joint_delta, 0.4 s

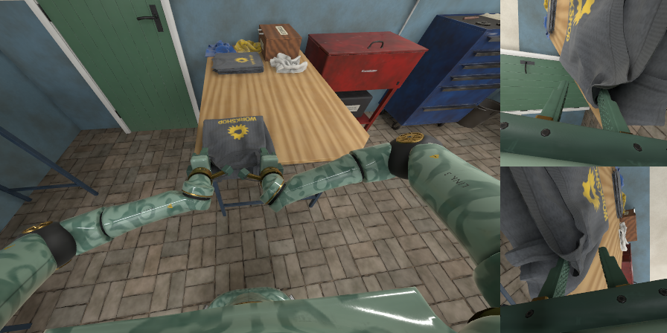R joints 82 25 -116 107 21 -100 57, 566 -90 840, 94 2 -35, 35 -2 94, 43. L joints 53 31 -78 107 4 -88 22, 580 117 845, 94 2 -35, -35 0 -94, 43. Torso joints 274. Base. Head -5 52. Camera 167 -7 1302, 61 -5 -79, -9 -100 0

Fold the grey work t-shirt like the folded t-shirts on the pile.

R500500500499499501500500 L500499500499500500500503 B500500500
